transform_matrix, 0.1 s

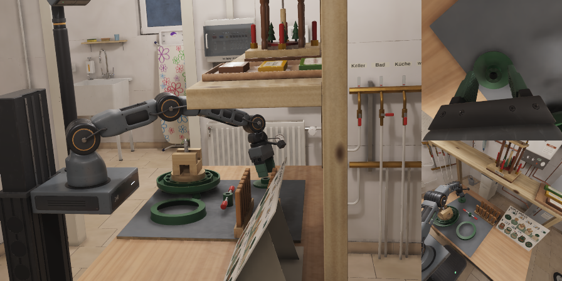R 662 275 63, 24 -10 -97, -34 -94 1, 58. Base. Camera 875 -1728 657, -20 95 -22, 98 19 -6
matrix: 0.912 -0.335 0.236 0.662 -0.322 -0.942 -0.096 0.275 0.254 0.011 -0.967 0.063; gripper: 0.058
base: 0.000 0.000 0.000

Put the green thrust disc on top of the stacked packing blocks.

matrix: 0.910 -0.336 0.245 0.661 -0.324 -0.942 -0.089 0.274 0.260 0.002 -0.966 0.047
